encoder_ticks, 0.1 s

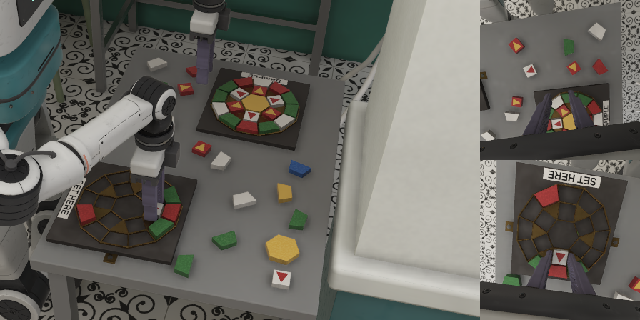R joints 74 47 -86 114 -103 87 -113, 403 -183 879, 0 0 -100, 0 100 0, 35. L joints 104 41 -108 110 97 -78 67, 424 165 950, 0 0 -100, 0 100 0, 37. Torso joints 392. Base. Camera 655 -1116 1896, -8 73 -68, 98 18 8
2892,2577,1067,3346,873,3041,767,35,3228,2509,818,3302,3149,1160,2814,37,392,0,0,2048

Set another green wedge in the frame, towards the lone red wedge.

2895,2578,1070,3347,877,3044,766,45,3228,2509,818,3302,3149,1160,2814,37,392,0,0,2048
